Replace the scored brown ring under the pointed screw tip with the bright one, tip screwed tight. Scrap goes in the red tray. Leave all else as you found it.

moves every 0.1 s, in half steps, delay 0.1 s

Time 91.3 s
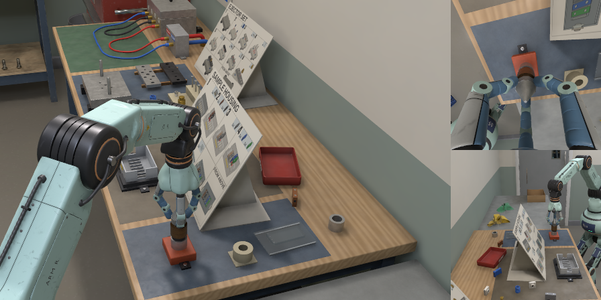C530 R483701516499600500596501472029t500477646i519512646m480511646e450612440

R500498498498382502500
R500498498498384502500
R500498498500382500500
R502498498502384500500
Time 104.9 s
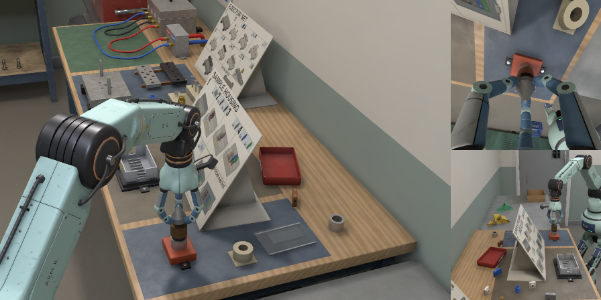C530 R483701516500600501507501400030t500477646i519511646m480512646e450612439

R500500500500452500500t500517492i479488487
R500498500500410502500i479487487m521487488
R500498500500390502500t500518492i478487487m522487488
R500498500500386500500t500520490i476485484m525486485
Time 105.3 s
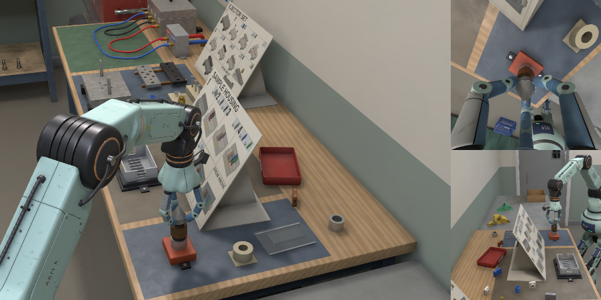C530 R483701516499600501550502413030t500477646i518511646m479512646e450612439

R500498498500388500500t500523489i474484483m527485483
R500498498500388502500i473483482
R500498498500386502500m527484483
R502498498502386502500
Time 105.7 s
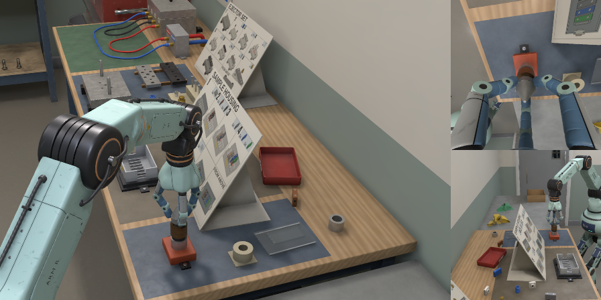C530 R483701516498600500598502480029t500477646i519511646m480512646e450612440

R502498498502386502500
R502496498500388500500
R502496498500386500500
R502496498500388502500
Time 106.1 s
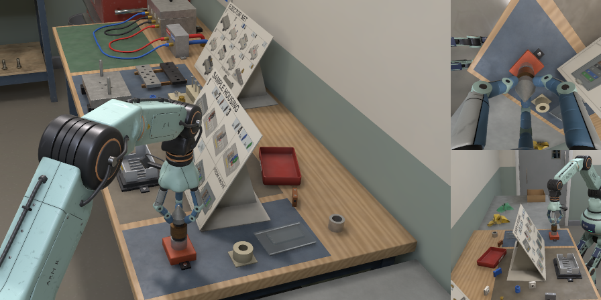C530 R483700516499600499572502570029t500477646i519511646m480512646e450613440

R502496498500388502500
R502496498500388500500
R504496498502386500500
R504496498502388502500
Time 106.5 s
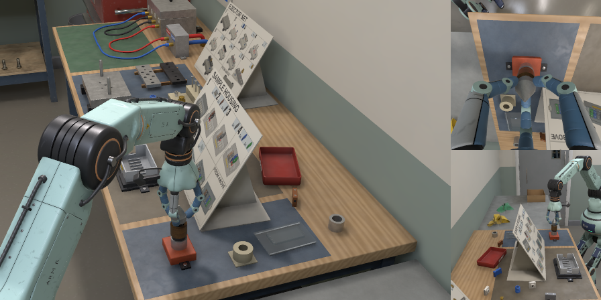C530 R483700516500600498505502600029t500477646i519511646m480512646e450613441

R504496498500388502500
R504496500500386500500
R504496500500388500500
R504496500502388500500
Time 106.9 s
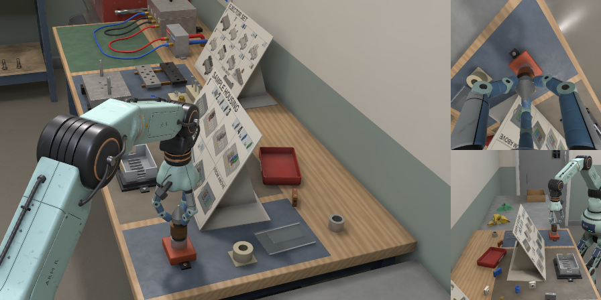C530 R483700516501600498428502570029t500477646i519511646m480512646e450613440

R504496500502388500500
R504496500500388500500
R500496500500388500500
R500496500500386502500
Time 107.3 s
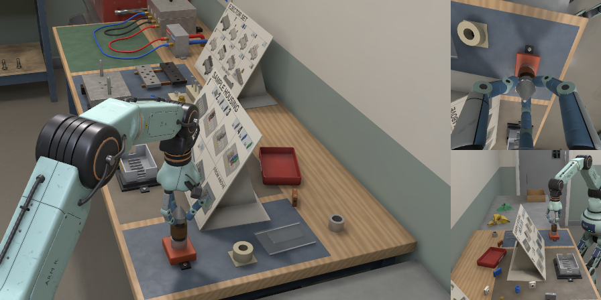C530 R483700516501600499400501493029t500477646i519511646m480512646e450612440

R500498500500386502500m526482483
R500500500502396500500
R500498500502434500500
R500498498500476500500
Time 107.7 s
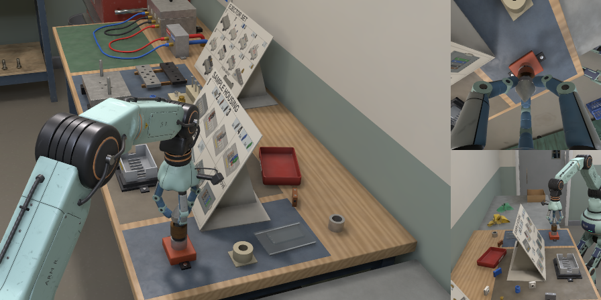C530 R483700516501600501435501424029t500477646i519511646m480512646e450612439

hold
hold
R500486500
R500470500
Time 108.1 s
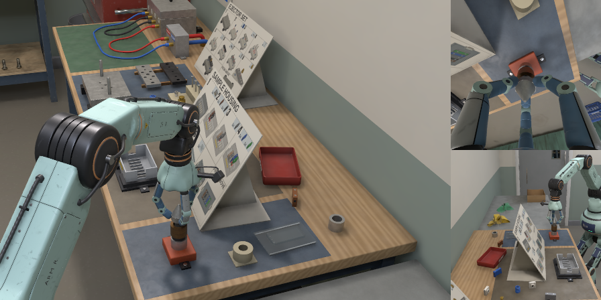C530 R483699516501600501438501421029t500477646i519511646m480512646e450611439

R500454500
R504440500500504500500
R520440498500520500500
R540452497500540500500
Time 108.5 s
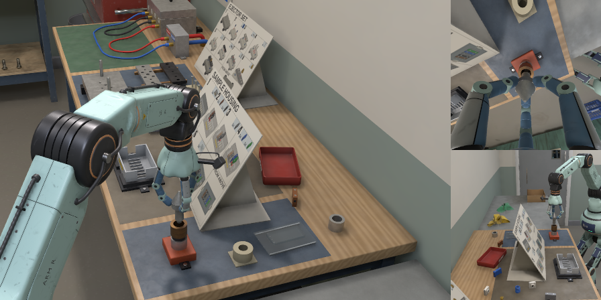C530 R485687515501600501433501425029t500477646i519511646m480512646e449609437

R560476495500562502500
R574498495500576502500
R580510495500580500500
R580512493500582500500
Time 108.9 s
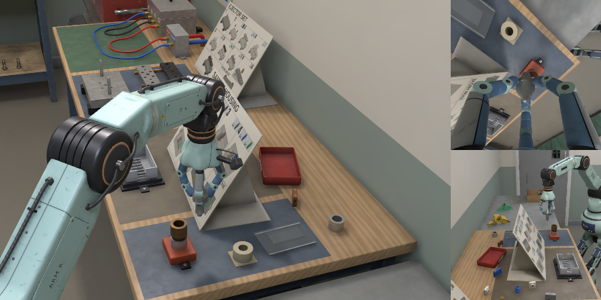C530 R498685514500600501408500462029t500477646i519511646m480512646e454613438

R580510493500584500500
R578512493498580500500
R570522495498572500500
R560534497500562500500
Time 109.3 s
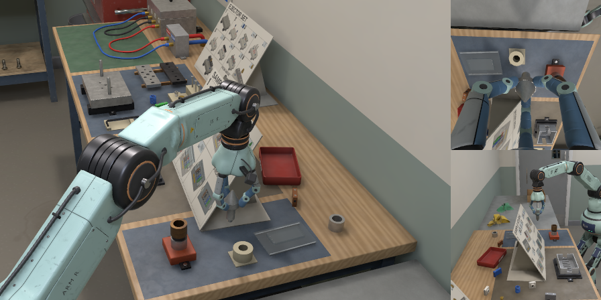C530 R515688513499600500403500522029t500477646i519511646m480512646e464622442

R536546497500540498500
R516552496500518498500
R504544500
R500530500
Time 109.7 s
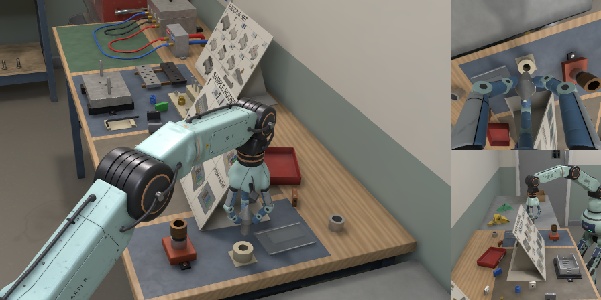C530 R522698512500600500412500547029t500477646i519511646m480512646e469630443

R498516500
hold
hold
hold
R498506500
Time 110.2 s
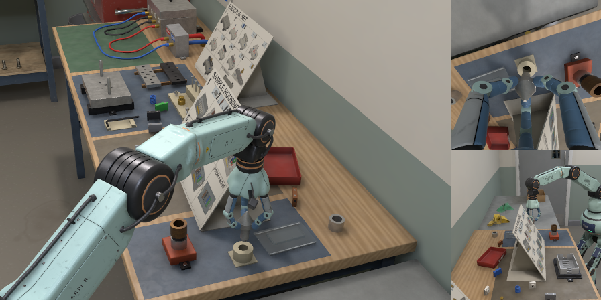C530 R522701512500600500411500546029t500477646i519511646m480512646e469630444

R496514500498500498500
R496522498498500496500
R496528498498500496500
R498530498
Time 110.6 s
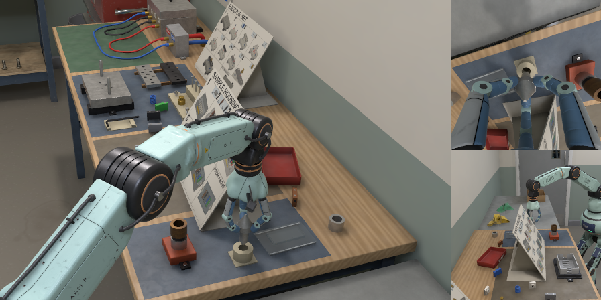C530 R522704512501600499411502546029t500477646i519511646m480512646e469630444

R500530500
R500526500
R500520500
R498512500
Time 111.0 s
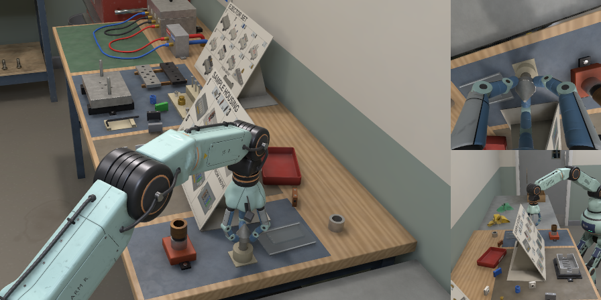C530 R521711512502600499411503546029t500477646i519511646m480512646e469631445

R498508500
hold
R500500500
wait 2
Rt500512495i486491492m514490493
Rt500499500i499500500m501500500
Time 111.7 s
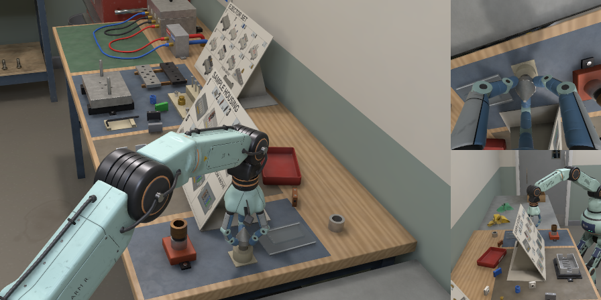C530 R521713512502600499411503546030t500477646i519511646m480512646e469631445

Rt500498500i502501500m498501500
R500502500t500496500i503502500m497502500
Rt500490500i510506500m491505500
Rt500484500i515509500m486508500
Rt500488500i512507500m490506500
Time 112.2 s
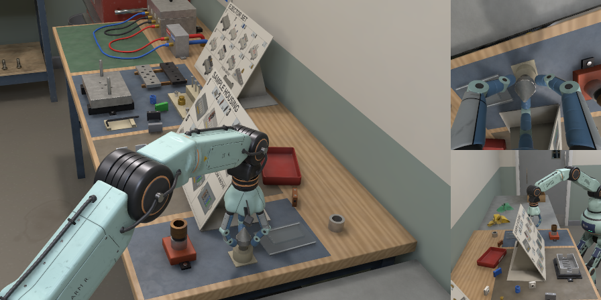C530 R521713512502600499411503546044t500469647i525514647m474515646e469631445

Rt500495500i506504500
hold
hold
R500490500
R500474500
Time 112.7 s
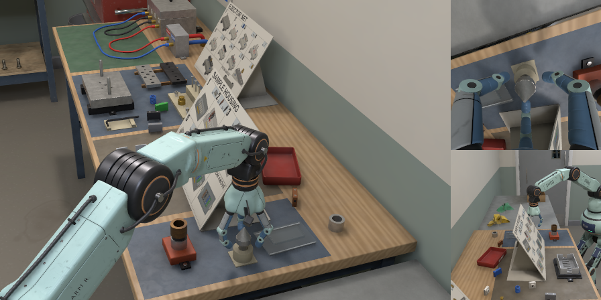C530 R521713512502600499411503546062t500461647i534520647m466520646e469631445

R500452500500502500500
R498430500500506500500
R486428500504526498500
R466438498512560496500
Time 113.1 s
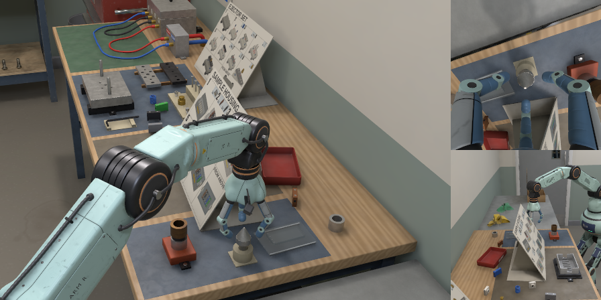C530 R521701512503600499414503550062t500461647i534520647m466520646e467626443

R452458495518584498500
R446476495522596500500
R446490495522598502500
R446494495522598506500
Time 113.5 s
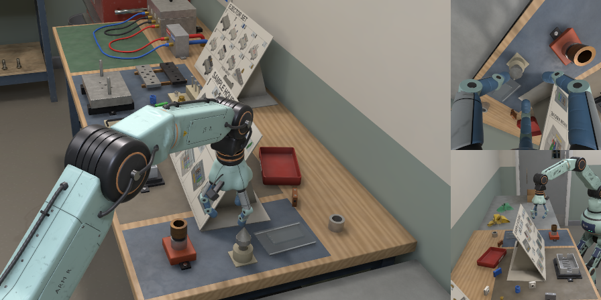C530 R512694512506599509452495588062t500461647i534520647m466520646e460614436

R444494495526600510500
R446494495526598512500
R444494497528596516500
R446494497530594518500
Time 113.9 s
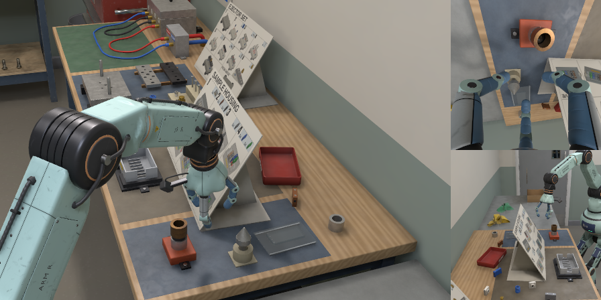C530 R500692511511597522525476594062t500461647i534520647m466520646e451603427

R446496495530592522500
R446496495530594524500
R450506499530588526500
R456520501530580526500
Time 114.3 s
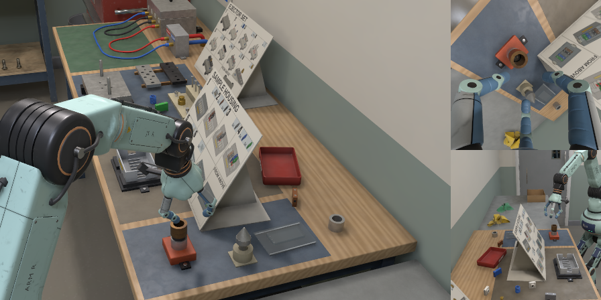C530 R488691511516593534582468548062t500461647i534520647m466520646e443596419

R470530504522558520500
R488536508510526510500
R500530508
hold
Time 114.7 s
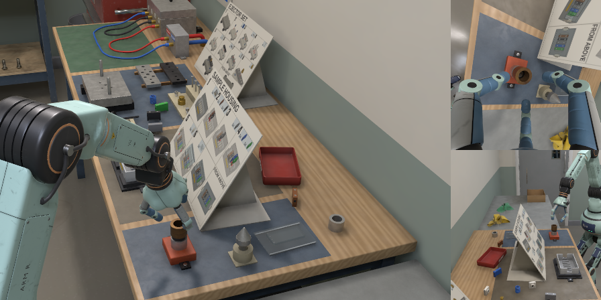C530 R482697512519589541597477505062t500461647i534520647m466520646e441595418

hold
R500500498
hold
R502506502
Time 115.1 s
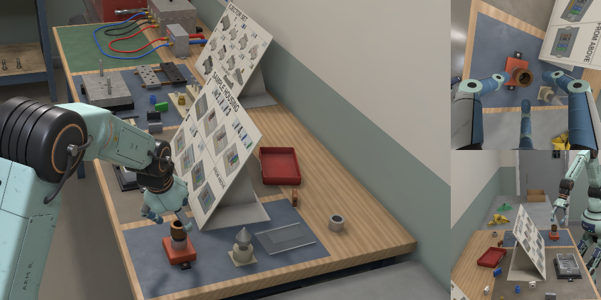C530 R482699512519589541597477505062t500461647i534520647m466520646e442595419

R502512504
R502522506
R502530506
R502534506
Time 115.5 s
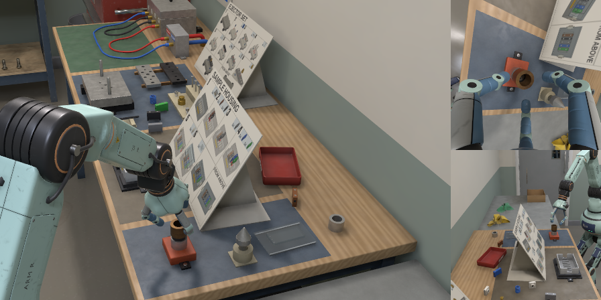C530 R482701513519589541597477505062t500461647i534520647m466520646e443597421

R502532506502502502500
R502526506
R502520504500500500500
R502512502
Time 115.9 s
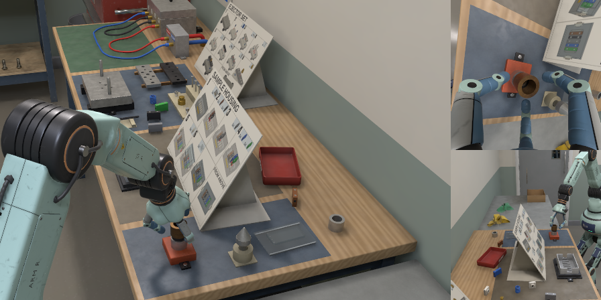C530 R483708514518589542597478504062t500461647i534520647m466520646e444599425

hold
hold
hold
Rt500505500i496497500m504498500
hold
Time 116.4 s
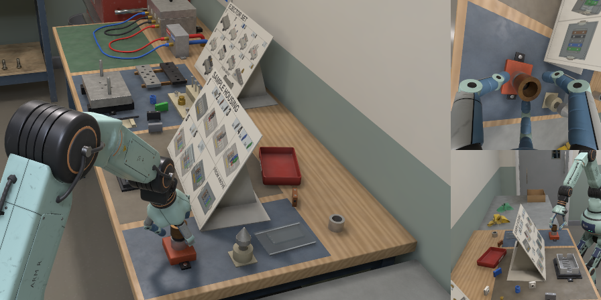C530 R483710515519589541597478504062t500461647i534520647m466520646e445600426

Rt500505500i496497500m504498500
Rt500505500i496497500m504498500
Rt500505500i496497500m504498500
Rt500505500i495498500m504498500
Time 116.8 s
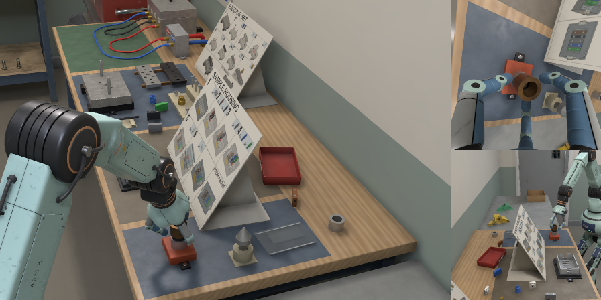C530 R483710515519589541597478504052t500467647i529517647m470518646e445600426

Rt500505500i495498500m504498500
Rt500505500i495498500m504498500
Rt500505500i499500500m503498500
Rt500500499m504497501
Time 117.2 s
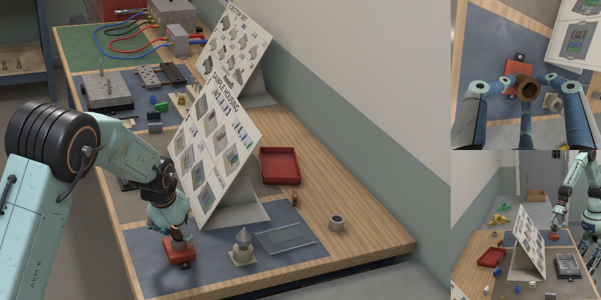C530 R483709515519589541597478504041t500473647i525515647m475515646e445600426

Rm504497500
Rt500504499i495496498m502498499
Rt500510498i489493496m507496497
Rt500512496i486492494m509495495
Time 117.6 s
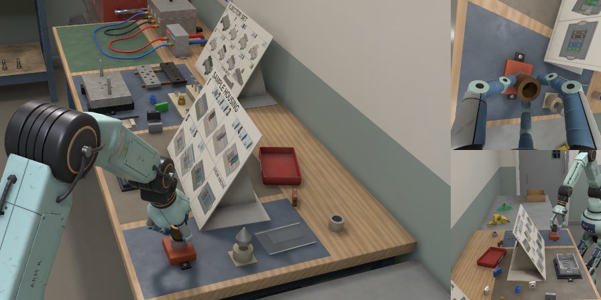C530 R483710515519589541597478504039t500473646i525515647m477513647e445600426

R500494500t500511496i487492495m510494495
R500482500
R500462500m511493495
R500444500i489491495
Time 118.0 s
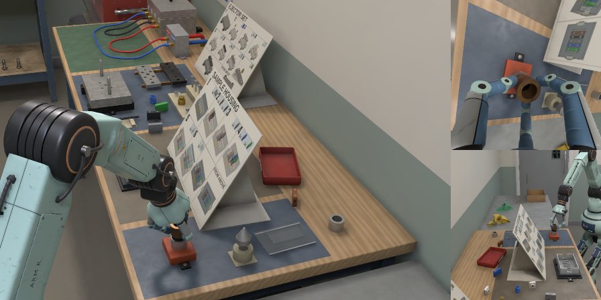C530 R483708515518589541597478504036t500475646i523515646m477513646e444599425

R500432500t500511496i488491495m512493495
R502424498502500498500t500513495i486490494m514492494
R504416494t500514495i485489493m515491493
R504408490502502498500
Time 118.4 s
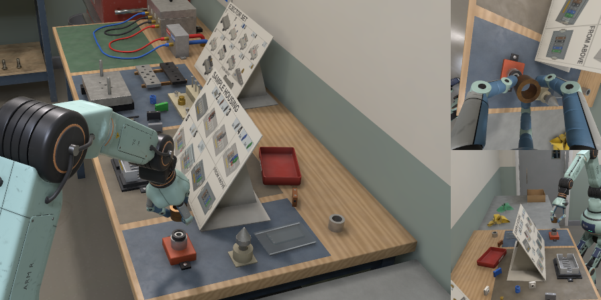C530 R483694515519589542597477504036t500475646i523514646m477513646e442595419

R504406488504502498500
R506402488504502498500
R506414488504502498500
R504438492
